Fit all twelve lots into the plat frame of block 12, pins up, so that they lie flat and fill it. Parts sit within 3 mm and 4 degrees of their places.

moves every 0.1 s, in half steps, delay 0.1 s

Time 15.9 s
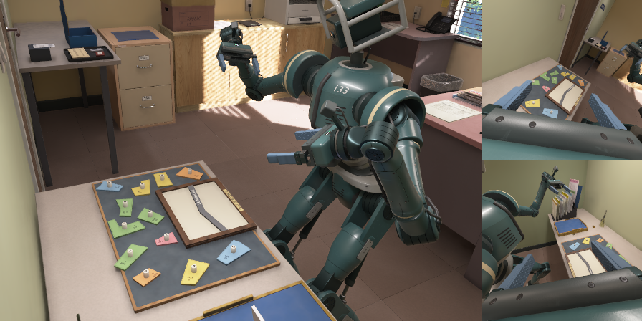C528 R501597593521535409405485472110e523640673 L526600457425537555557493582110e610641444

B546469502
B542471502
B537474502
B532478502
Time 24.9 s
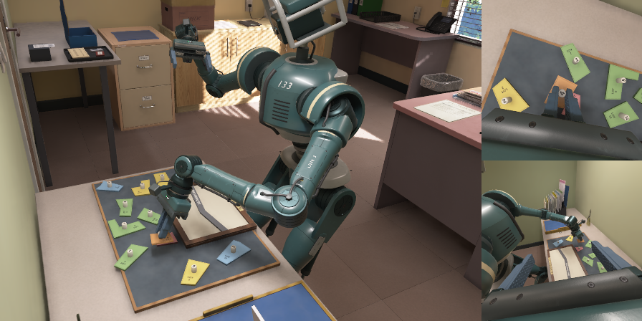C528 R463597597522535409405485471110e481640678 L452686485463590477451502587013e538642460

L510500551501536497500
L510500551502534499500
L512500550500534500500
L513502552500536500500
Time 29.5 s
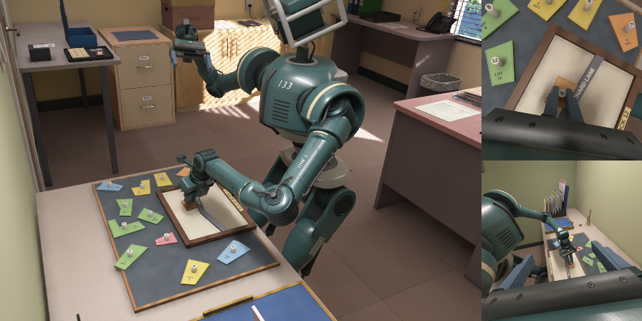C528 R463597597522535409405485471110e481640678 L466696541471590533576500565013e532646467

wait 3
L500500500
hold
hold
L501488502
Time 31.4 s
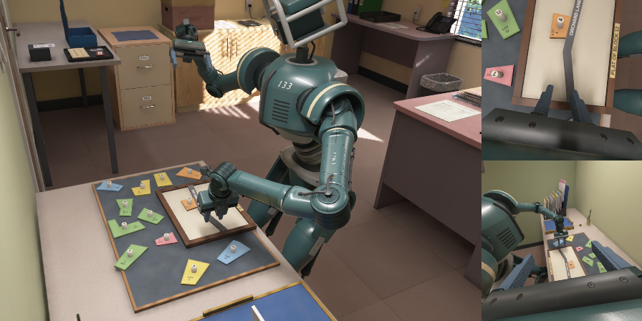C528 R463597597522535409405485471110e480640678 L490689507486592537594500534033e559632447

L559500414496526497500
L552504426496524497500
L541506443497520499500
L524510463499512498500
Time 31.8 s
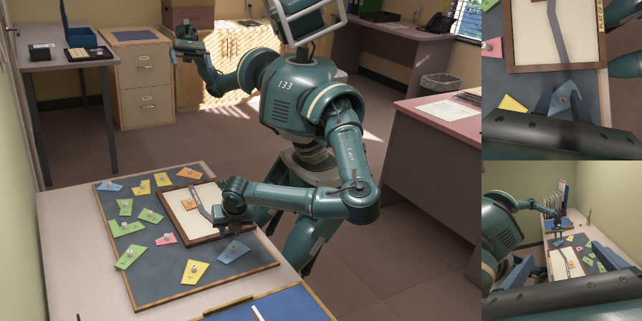C528 R463597597522535409405485471110e480640678 L502690489494593537599500516033e574626444

L512516480
L505516493500502500500
L500510500
L498504501
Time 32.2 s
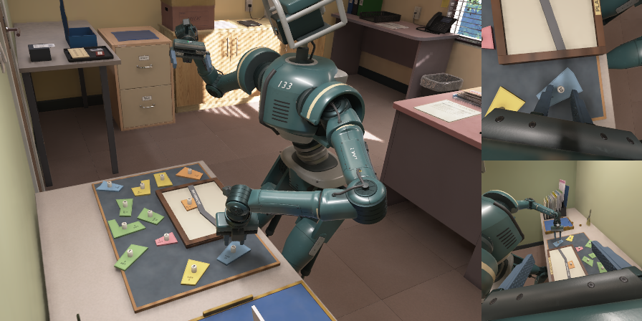C528 R463597597522535409405485471110e480640678 L505693485496593538599500512033e578625444

hold
hold
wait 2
L501510502
L502520504498500501497
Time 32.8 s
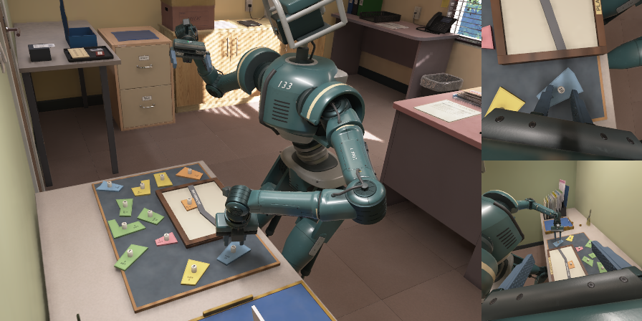C528 R463597597522535409405485471110e480640678 L505693486496593538599500512033e577625444

L502526504
L500526504499500498497
L499520503
L500512500
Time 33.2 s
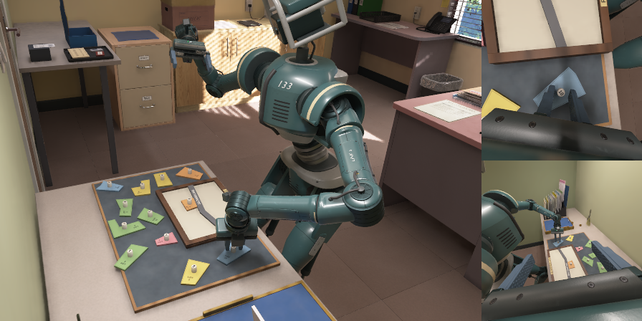C528 R463597597522535409405485471110e480640678 L505699487496593537599499512027e576627445

L500506500
hold
hold
L500500500500500500480
hold
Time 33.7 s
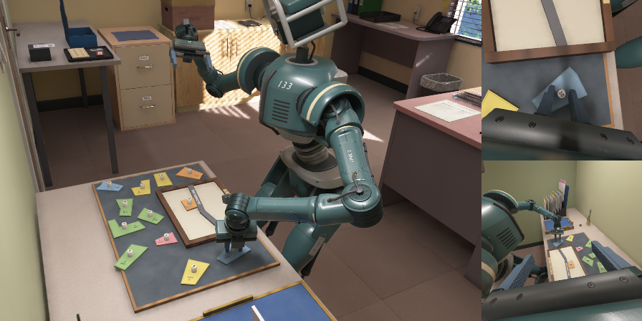C528 R463597597522535409405485471110e480640678 L505700487496593537599499512027e576628445

hold
hold
hold
hold
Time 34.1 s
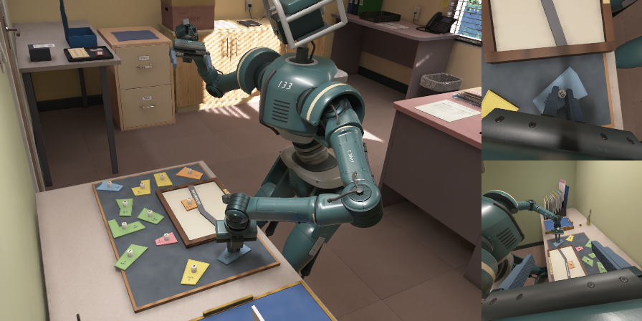C528 R463597597522535409405485471110e480640678 L505700487496593537599499512014e576628445

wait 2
L500482500
L500464500e504482495
L501450502500498500500e508474494
L500444504500494500500
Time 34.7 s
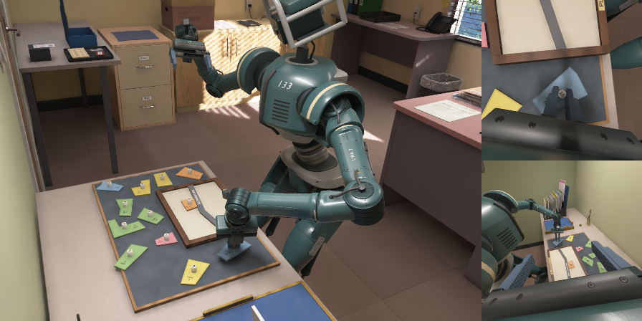C528 R463597597522535409405485471110e480640678 L505694487496593537599499512014e576626444

L496458511500484500500
L495480516500476500500
L493494522500470500500
L492498524501466502500
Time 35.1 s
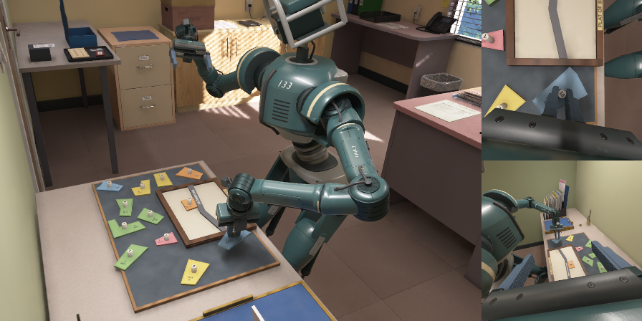C528 R463597597522535409405485471110e481640678 L504687489491593535596500526014e578623444

L493500526499464503500
L493502526498462501500
L492502524500462500500
L492500524500462500500
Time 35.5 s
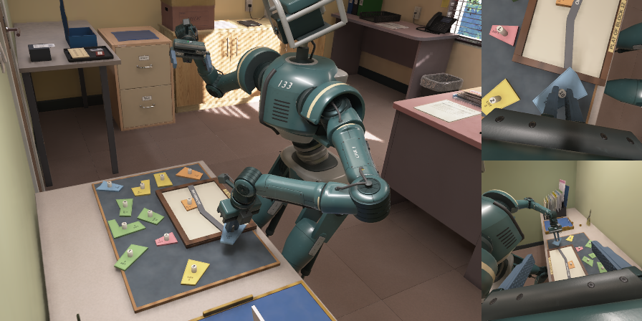C528 R463597597522535409405485471110e481640678 L502687495480593531585501552014e579623444

L493500526500462500500
L493500526500462500500
L492500524500462500500
L492500524499462498500
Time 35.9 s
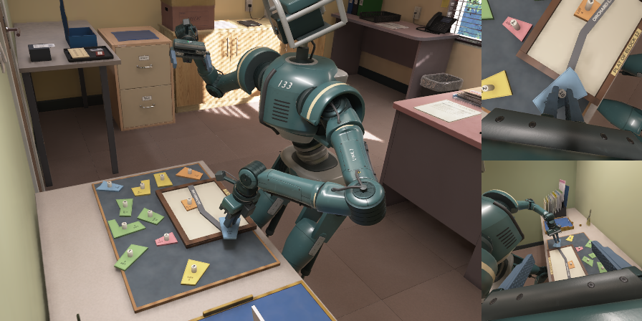C528 R463597597522535409405485471110e481640678 L501687501472593524567501575014e577626444

L491500527499464498500
L491500527498464501500
L490500525498462501500e464524509
L489500523500462500500
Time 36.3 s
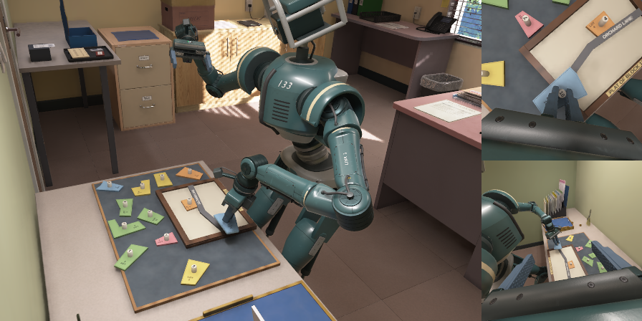C528 R463597597522535409405485471110e481640678 L499687506467593514543502590014e571631446

L488500524500462500500
L486502525499462498500
L489500526499462498500
L493500526500462500500
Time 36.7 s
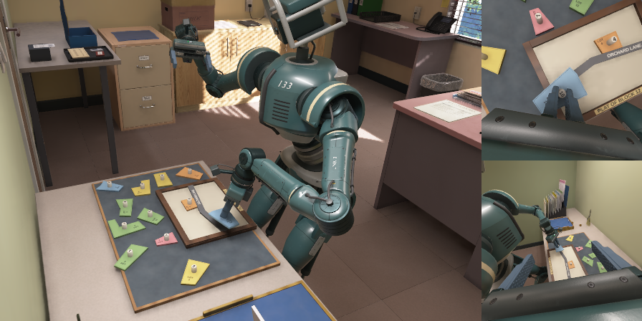C528 R463597597522535409405485471110e481640678 L496687512465594504515502599014e562638449

L497500526500462500500
L500500527499464498500
L499502525499464498500
L496502527499462498500e447518532
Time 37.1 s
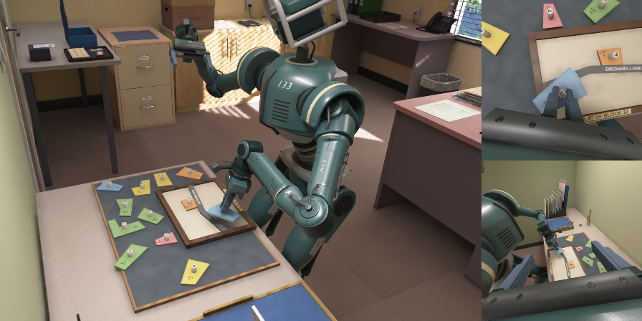C528 R463597597522535409405485471110e481640678 L495687518466594493487502599014e552646456

L493500526500462500500e438500527
L493498526498462501500e437490525
L493500526499464498500e438486527
L493500526501464497500e439484531
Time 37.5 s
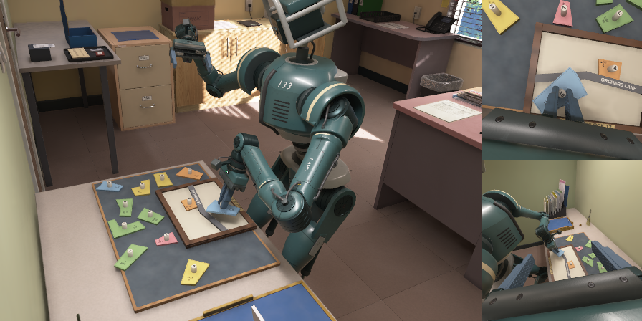C528 R463597597522535409405485471110e480640678 L494687523470594483459503591014e540648463

L492500524500462500500e443482529
L492500524500462500500e445480533
L491500527502462499500e447478533
L493498526502462499500e452476533
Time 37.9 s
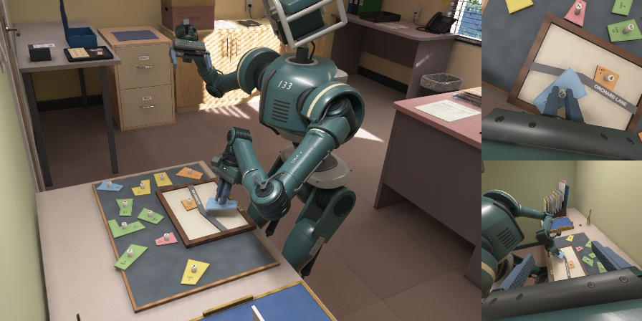C528 R463597597522535409405485471110e480640678 L492687529477594475434504575014e527644470

L493498526500462500500e455474534
L493500526500464500500e456472533
L492502524502464499500e461472533
L492502524502464499500e464472532
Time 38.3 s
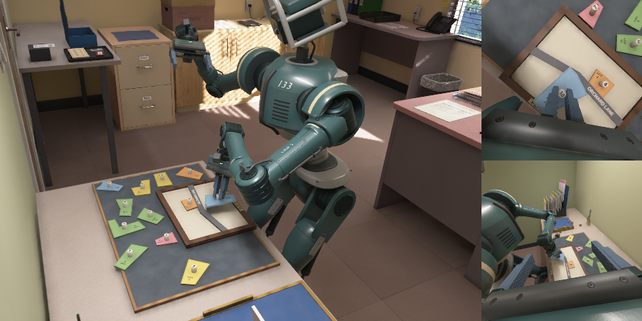C528 R463597597522535409405485471110e481640678 L490687535485594470416504554014e516638477

L493508522500470500500e472478528
L495516516500478500500e480484522
L497522508502486499500e488490513
L499524503e496494505
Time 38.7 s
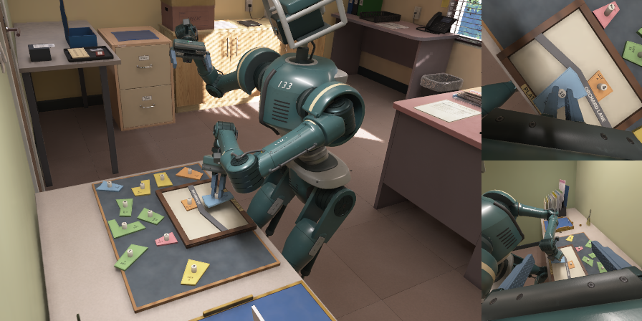C528 R463597597522535409405485471110e480640678 L489690539492594467406504535014e510633483

L501520502500498500500
L498512501
hold
hold
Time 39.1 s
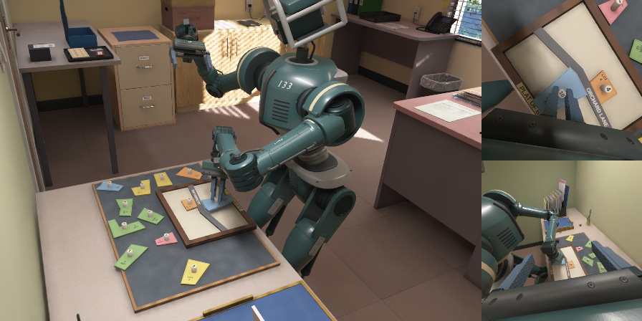C528 R463597597522535409405485471110e480640678 L489694539493594467406504533014e509633484

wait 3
L503502501501502502500
L505506502
L504508500
L500508500
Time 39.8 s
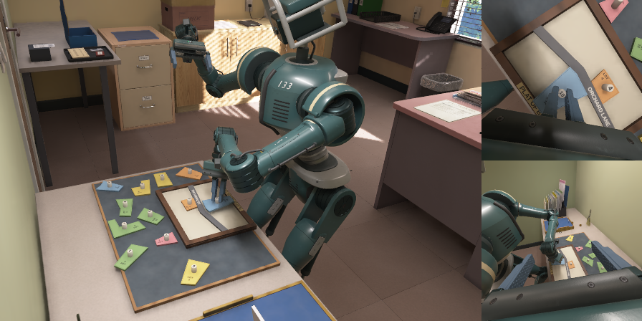C528 R463597597522535409405485471110e480640678 L490694539492594468406503534014e509633484

hold
L497502499
hold
L499502498
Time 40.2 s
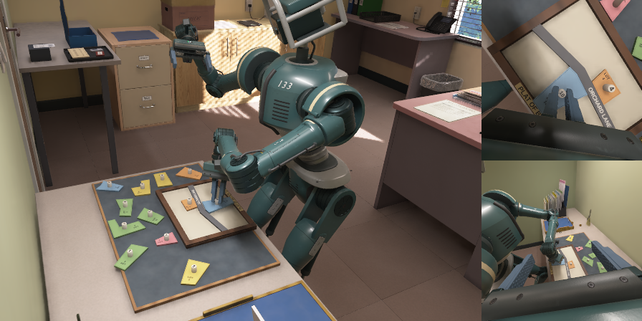C528 R463597597522535409405485471110e480640678 L489695539492594468406503534014e510634484

L499502498499500503500
L500504500498500505500
L500506500497500508500
L501508502496500506500
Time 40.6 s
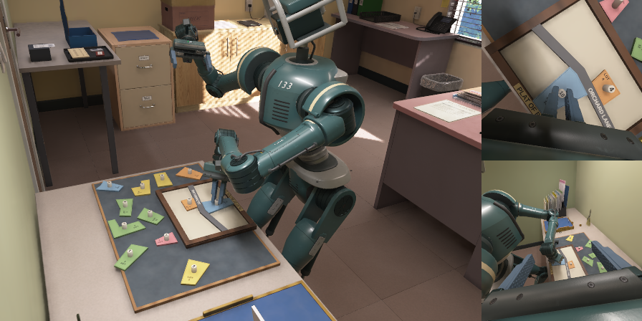C528 R463597597522535409405485471110e480640678 L489696539489594467406501534014e510634484

L501504502497500504500
hold
hold
L502502499500500500510
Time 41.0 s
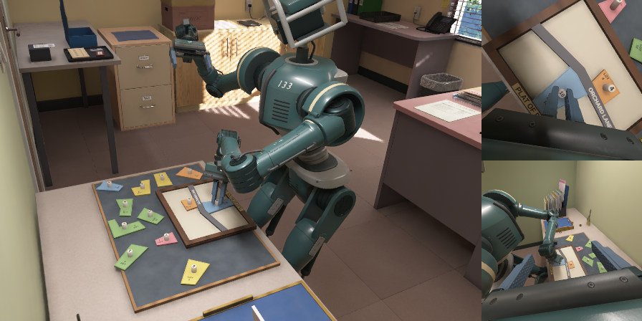C528 R463597597522535409405485471110e480640678 L489697539487593466406499534014e509635485

hold
hold
hold
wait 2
L500486500
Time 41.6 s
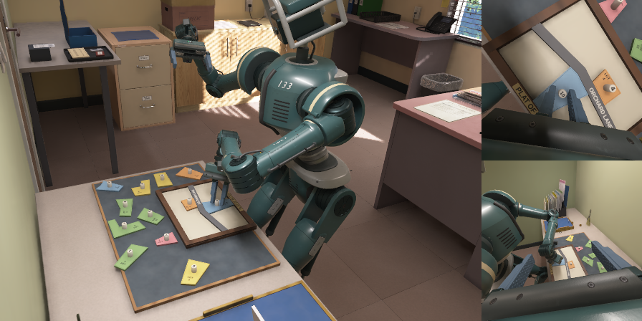C528 R463597597522535409405485471110e480640678 L490697539487593466406499534024e509635485

L499472498
L495468494500502500500
L487472488500506500510
L473482469498512501500
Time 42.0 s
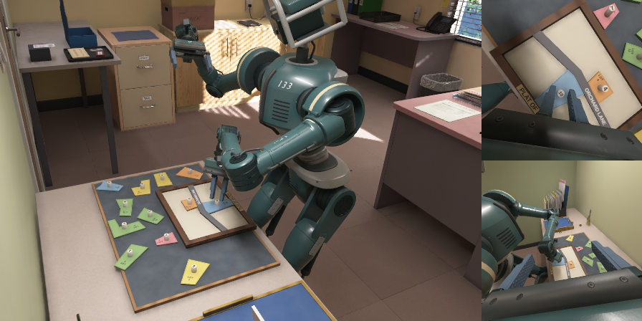C528 R463597597522535409405485471110e480640678 L489691538486593466407499536024e509632484

L456492448498520501500
L443500432498526501500
L436500423498530501500
L434498419496532502500e529458447
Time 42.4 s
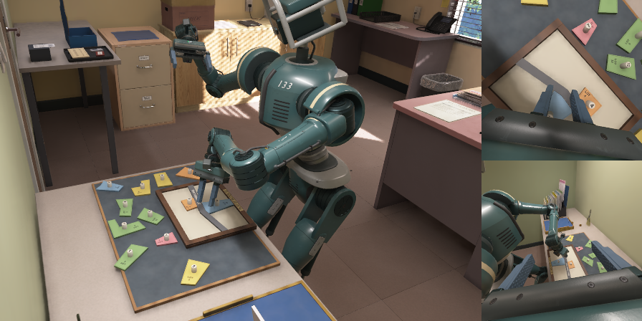C528 R463597597522535409405485471110e480640678 L478690526480592467414499550034e512626475

L434500419496534502500
L432500420498534501500
L435500421498532501500
L445500431497526504500
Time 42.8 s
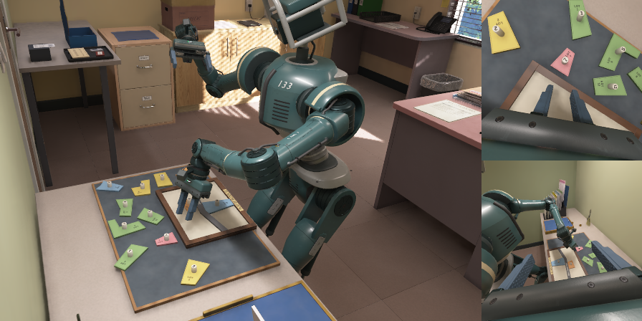C528 R463597597522535409405485471110e480640678 L463690508472592472429500570034e519619465

L457502446497522504500
L472508467498514501500
L486514485500506500500
L495514496
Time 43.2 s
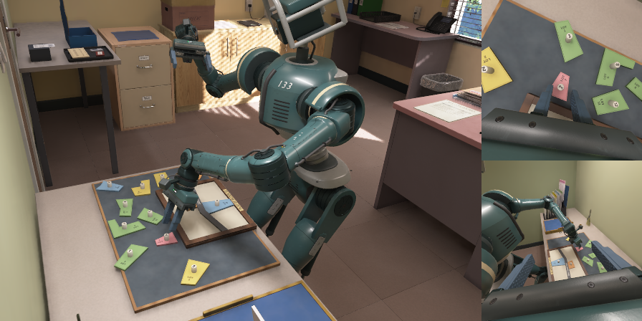C528 R463597597522535409405485471110e480640678 L455691498467591475439500580034e523617461

L499510498
hold
L501502502
hold
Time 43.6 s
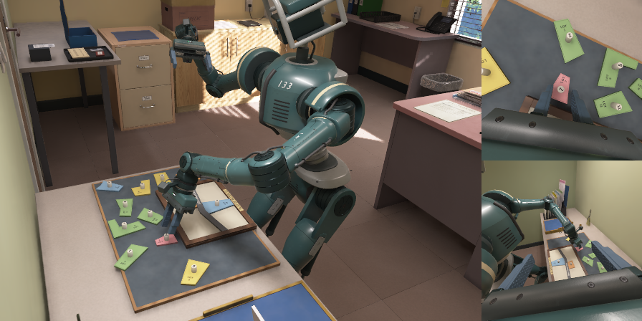C528 R463597597522535409405485471110e480640678 L455693497467591475440500580034e523618461

hold
hold
L499510498
L498518496500500500497
L496524497
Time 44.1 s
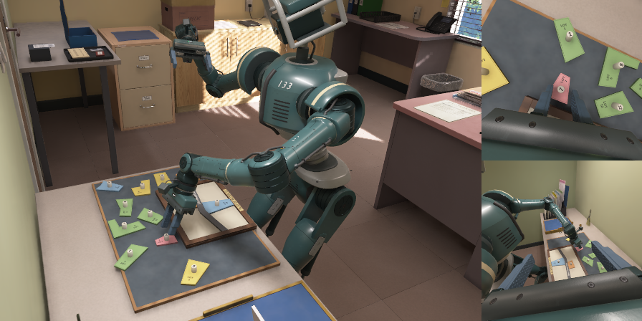C528 R463597597522535409405485471110e480640678 L455695497467591475440500580034e523619461

L497526499500502500495e493508508
L497522499
L497510499
hold
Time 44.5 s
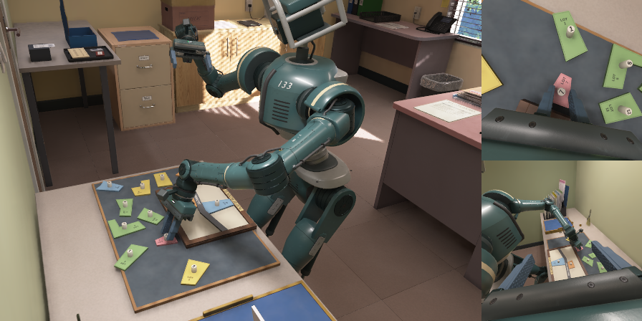C528 R463597597522535409405485471110e480640678 L454699497467591475440500580027e522621462

L501502497
L501502497500500500480
L500500500
hold
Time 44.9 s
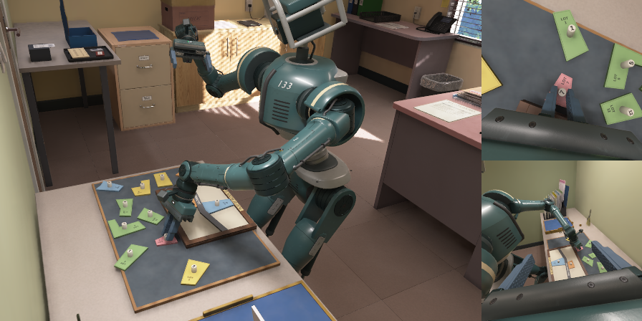C528 R463597597522535409405485471110e480640678 L454700497467591475440500580015e523621462

hold
hold
hold
L500484500
L500466500
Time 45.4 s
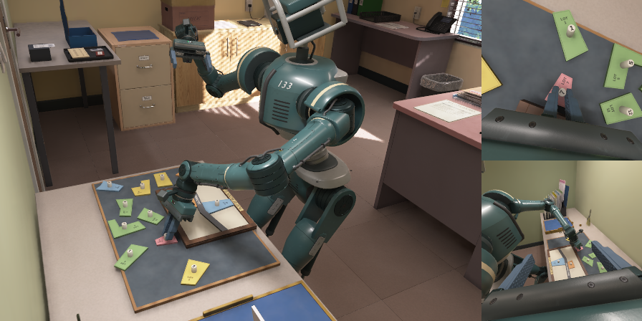C528 R463597597522535409405485471110e480640678 L454698497467591475440500580014e523620462

L502450504500502500500
L504442512500506500500
L507458523500514500500
L509478536500524500500
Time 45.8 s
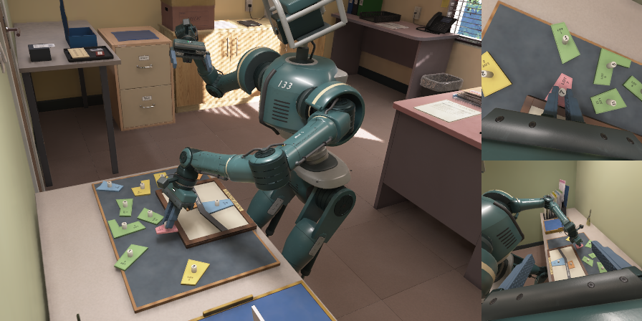C528 R463597597522535409405485471110e480640678 L455688499466591476443500582014e523616460

L513494547502530499500
L515498555501534497500e495492503
L516500559501538497500e490492507
L516500559502538499500e492494506
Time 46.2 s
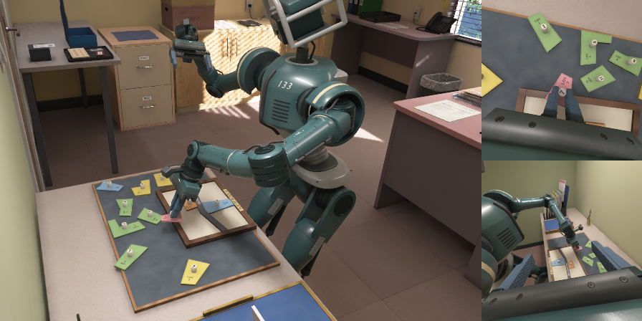C528 R463597597522535409405485471110e480640678 L458687510462591486465500594014e523614460

L516502559502536499500
L516500557502536499500
L516502559502538499500
L516502559502538499500
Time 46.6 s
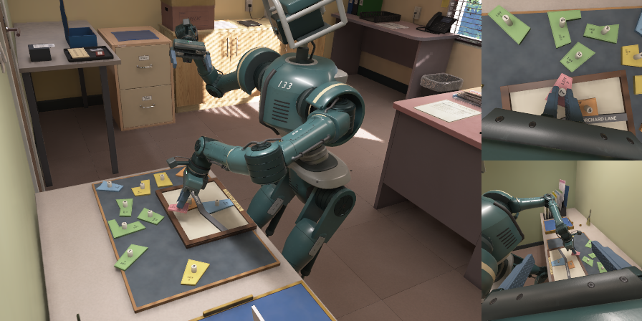C528 R463597597522535409405485471110e480640678 L461687522460592498493499600014e521613462

L517500556499536498500
L517500556499536498500
L516500559502538499500e482494518
L516500559502536499500e480492522
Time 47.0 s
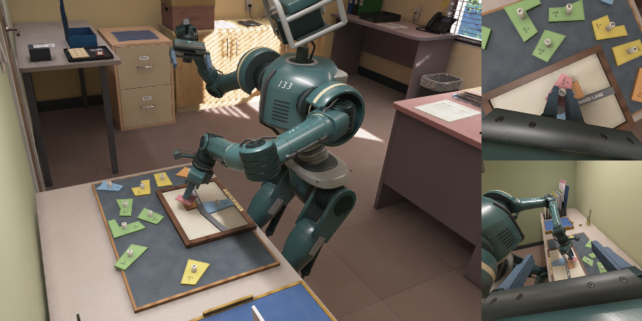C528 R463597597522535409405485471110e480640678 L465687535462592509521499598014e518614465

L516500557499536498500
L516500557499536498500
L516500557502538499500
L517500556502538499500
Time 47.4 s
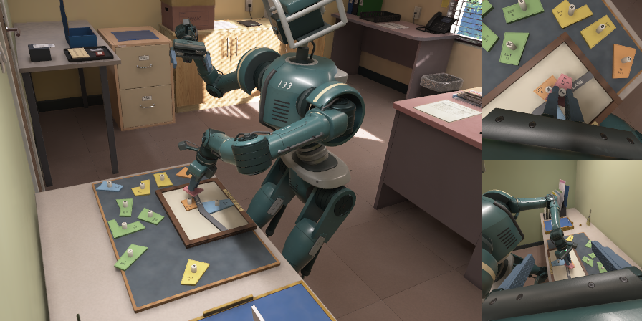C528 R463597597522535409405485471110e480640678 L469687548467592519548499588014e513612470

L517500556499536498500
L515504555499534498500
L513510547500530500500
L511516535500522500500e484502526
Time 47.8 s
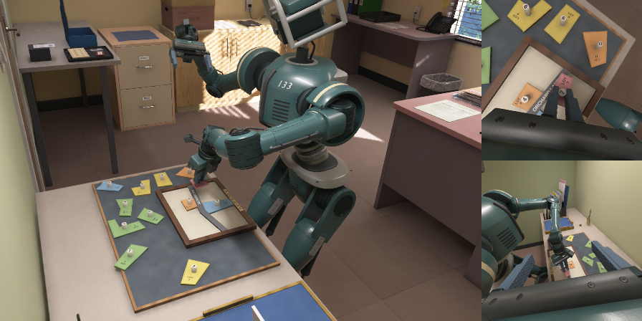C528 R463597597522535409405485471110e480640678 L472688561475593527570498571014e508612477

L505522520500512500500
L502524508500506500500
L502518504
L500512500
